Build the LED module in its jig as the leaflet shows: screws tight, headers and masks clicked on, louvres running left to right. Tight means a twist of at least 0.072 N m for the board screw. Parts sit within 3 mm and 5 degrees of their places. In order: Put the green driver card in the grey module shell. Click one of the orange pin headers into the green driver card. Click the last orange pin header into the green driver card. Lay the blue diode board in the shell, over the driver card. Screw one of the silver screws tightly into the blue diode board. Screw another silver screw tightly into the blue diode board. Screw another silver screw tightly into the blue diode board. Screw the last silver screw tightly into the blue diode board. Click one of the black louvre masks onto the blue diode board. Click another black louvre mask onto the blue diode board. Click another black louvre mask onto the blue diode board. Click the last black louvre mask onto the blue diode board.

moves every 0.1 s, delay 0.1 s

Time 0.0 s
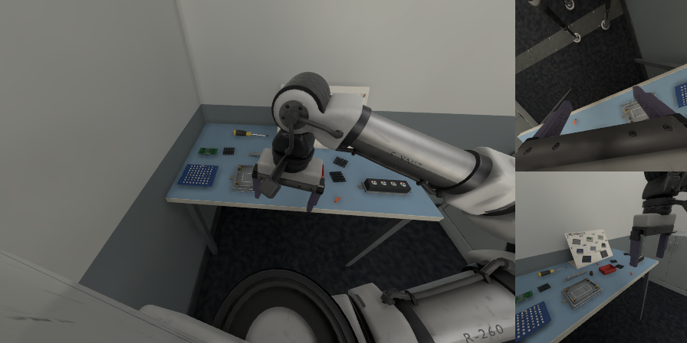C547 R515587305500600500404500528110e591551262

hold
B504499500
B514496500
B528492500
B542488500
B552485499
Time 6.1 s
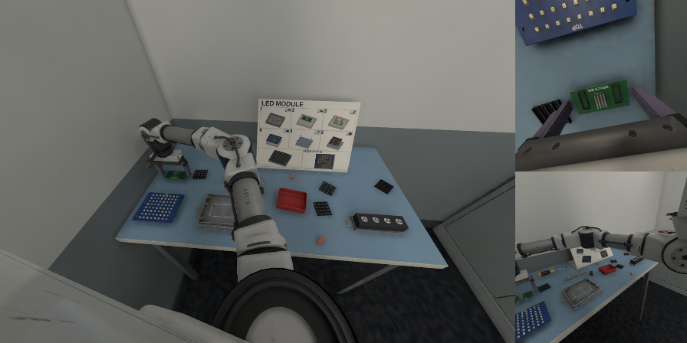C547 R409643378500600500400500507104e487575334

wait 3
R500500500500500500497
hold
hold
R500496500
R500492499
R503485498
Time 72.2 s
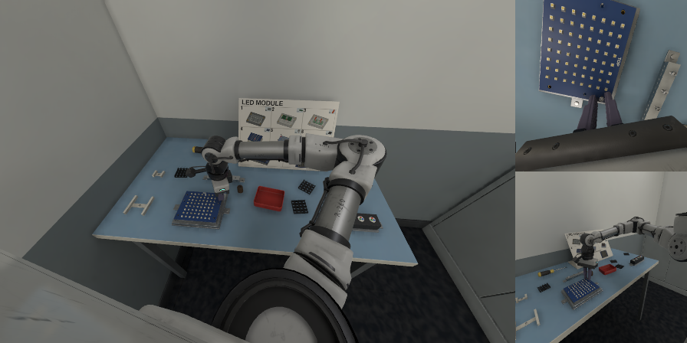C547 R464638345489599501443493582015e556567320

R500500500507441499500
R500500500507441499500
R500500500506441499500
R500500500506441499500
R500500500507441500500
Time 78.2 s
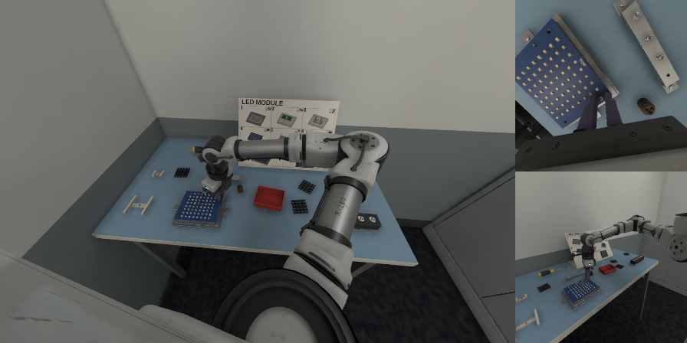C547 R464638345489599501527502596015e556564320

R500500500506440499500
R501500500507440499500
R500500500507440500500
R500500500506441499500
R500500500506441499500
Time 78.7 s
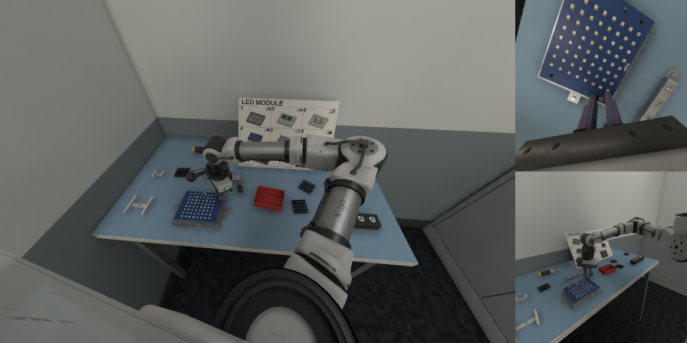C547 R464638345489599501426491567015e557567320

R500500500506440499500
R500500500507440499500
R500500500507440499500
R500500500506440499500
R500500500506441499497
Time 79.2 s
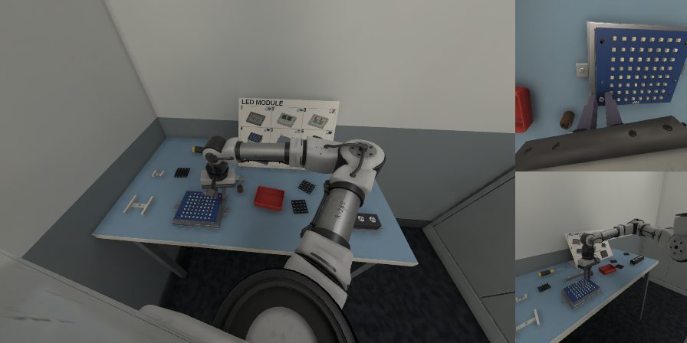C547 R464638345489599501408490462015e557569320

R500501500506441499500
R500501500506444499500
R500500500504465500497
R500500500501487500500
R500500500500498500497
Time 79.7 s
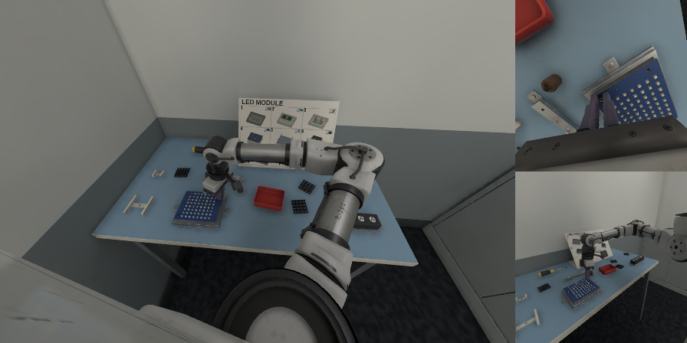C547 R464638345488599501459496409008e557571320

hold
hold
hold
R500500500497525500500
R500500500495549500500
R500500500494559501500
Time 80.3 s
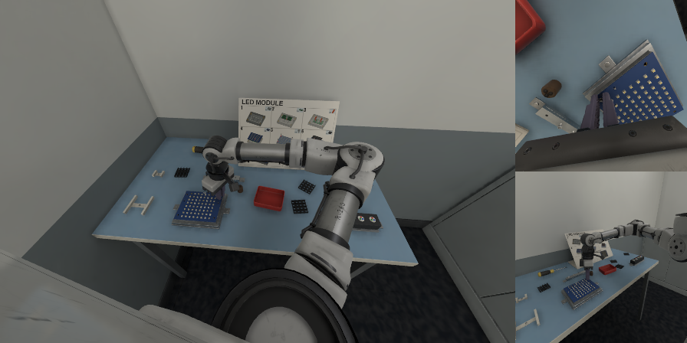C547 R464638345489599501430493429008e557570320

R500500500493559501500e500499500
R500500500493560501500
R500500500493560501500
R500500500493560501500
R500500500494560501500
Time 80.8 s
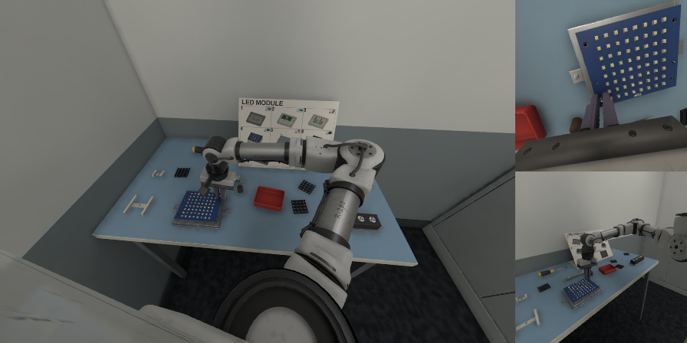C547 R464638345489599501406489532008e557568320

R500500500494560501500
R500500500493559501500
R501500500493559501500
R501500500494560501500
R501500500493560500500
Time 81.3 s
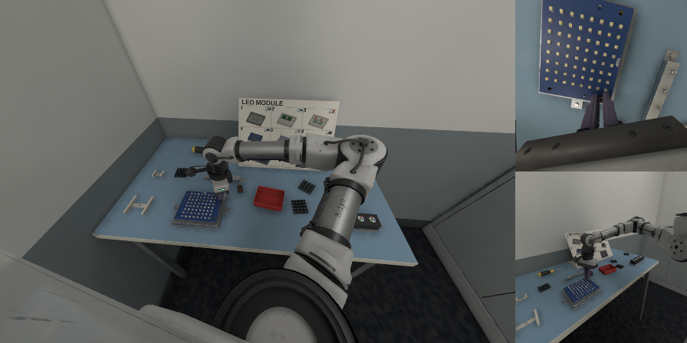C547 R464638345488599501487497599008e556565320

R501500500493560500500e500497500
R501500499493560500500
R501500499493559501500
R500499499493559501500
R500499499493560501500
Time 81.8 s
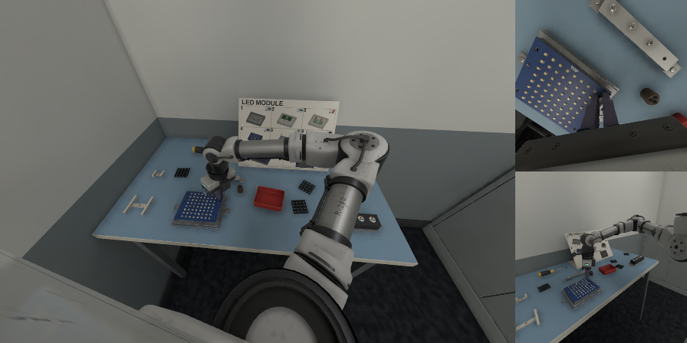C547 R464638345488599501582509556008e556562320

R500500499493560500500
R500500499493560500500
R500500499493560501500
R500499499493559501500
R500499499493559501500
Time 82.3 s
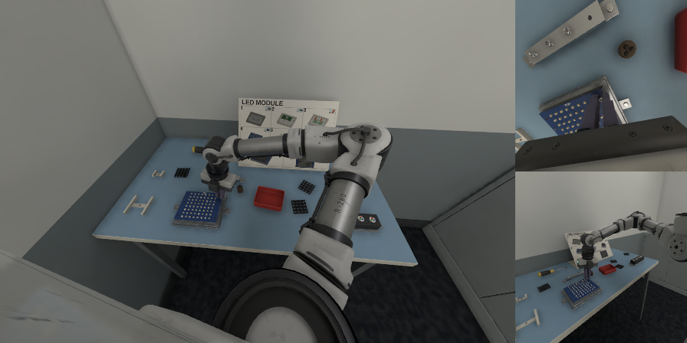C547 R464638345489599501586510450008e554557319

R499499499493560501500
R499500500494560501500
R500500500494555501507
R500499500496535500500
R500499500498513500500
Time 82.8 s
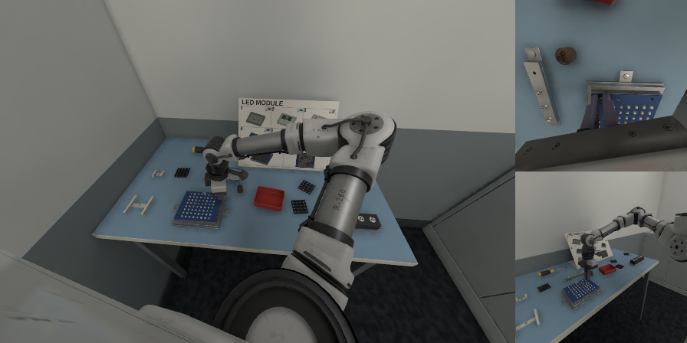C547 R464638345489599501508502400012e552551319

hold
R500500500500496500500
R500500500503475500500
R500500500505453499500
R501500500506443499500
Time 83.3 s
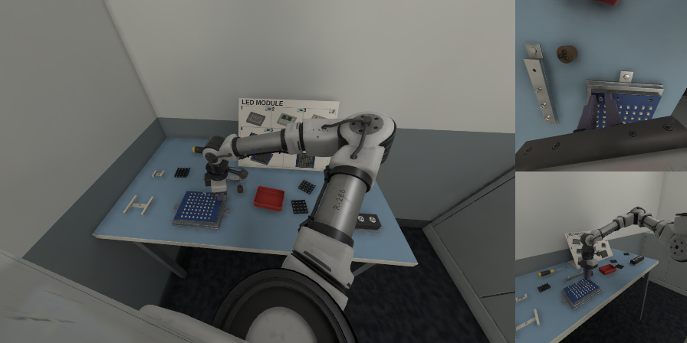C547 R464638345489599501540505409015e553553319

R500501500506441499500
R500501500507440499500
R500500500507440499500
R500500500507440499500
R500500500506441499500
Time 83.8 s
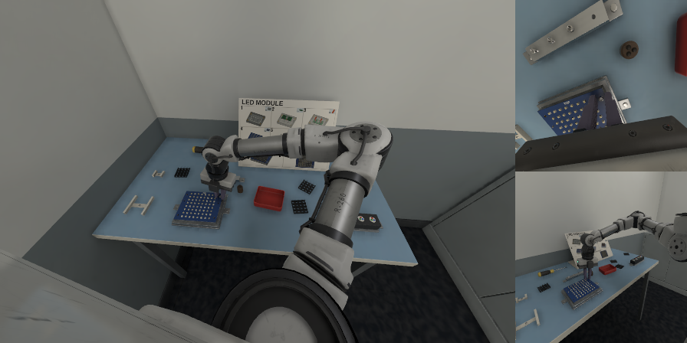C547 R464638345489599501599511496015e555558319

R500500500506441499500
R500500500506440499500
R500500500507440500500
R500500500507440500500e504512500
R501500500506441499500
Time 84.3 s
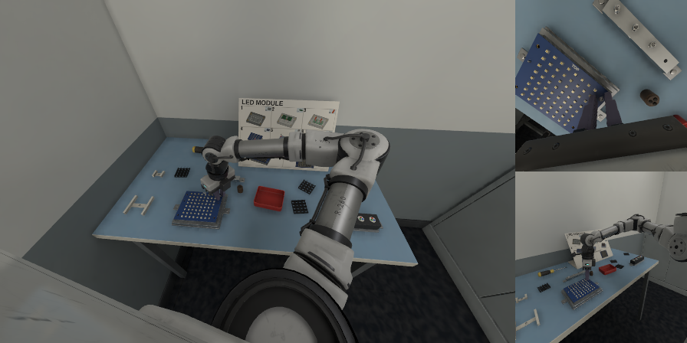C547 R464638345489599501547504588015e556563320

R500500500506441499500
R500500500507440499500
R500500500507440499500
R500500500506440499500
R500500500506440499500
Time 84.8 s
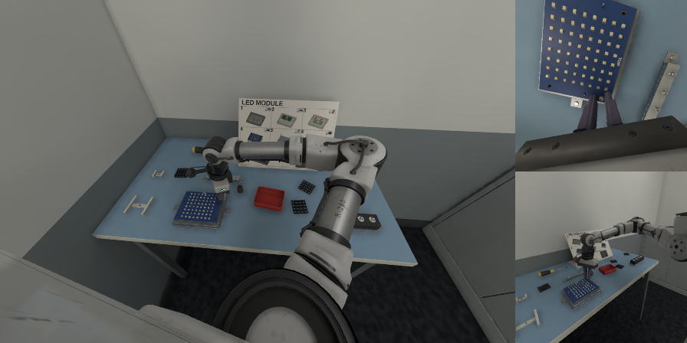C547 R464638345489599501442493581015e557567320

R500500500506441499500
R500500500506441499500
R500500500507440500500
R500501500507440500500
R500500500506440499500
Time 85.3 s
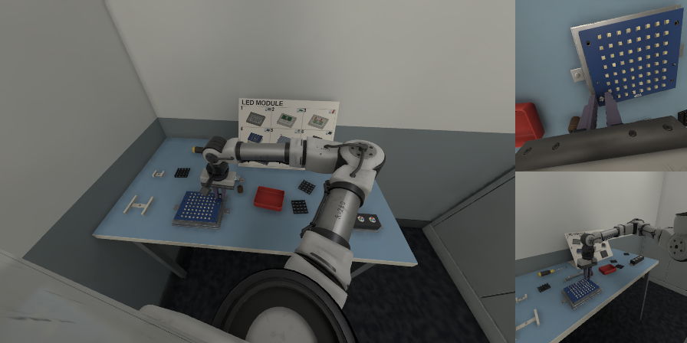C547 R464638345488599501402489484015e557570320

R499500500506440499497
R500500500506441499500
R501500500506445499500
R500500500504465500500
R499500500502487500500
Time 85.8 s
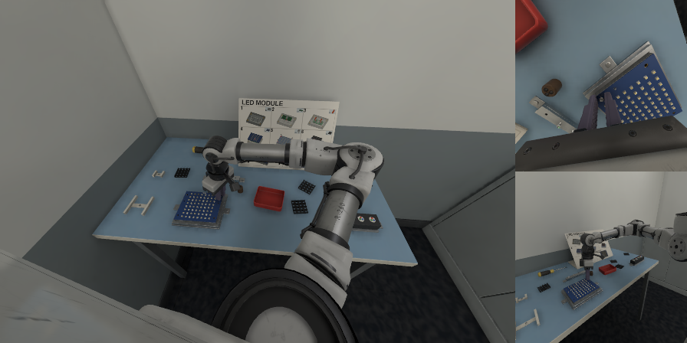C547 R464638345489599501458496410012e557571320

R500500500501498500497
R500500500500500500500
R500501500500500500497
hold
hold
R500500500497525500500
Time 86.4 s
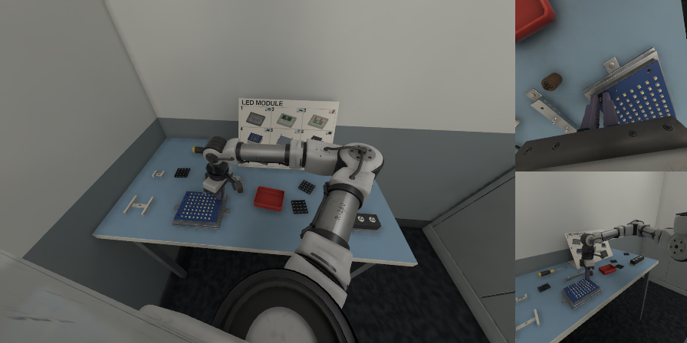C547 R464638345488599501460496409008e557571320

R500500500494550500500e501500500
R500500500493559501500
R500500500494559501500
R500500500494560501500
R500500500493560501500
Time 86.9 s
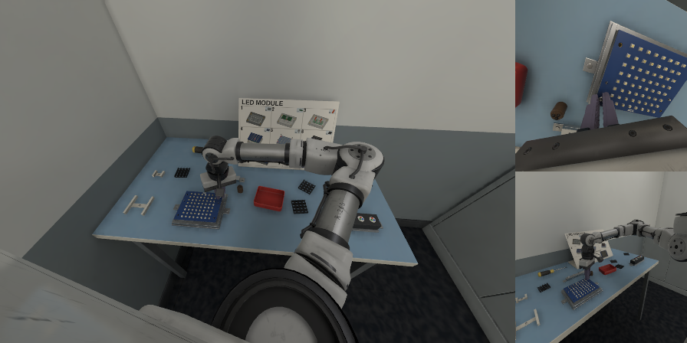C547 R464638345489599502403490476008e557570320

R500500500493560501500
R500500500493560501500
R500500500494560501500
R500500500494559501500
R500500500494559501500
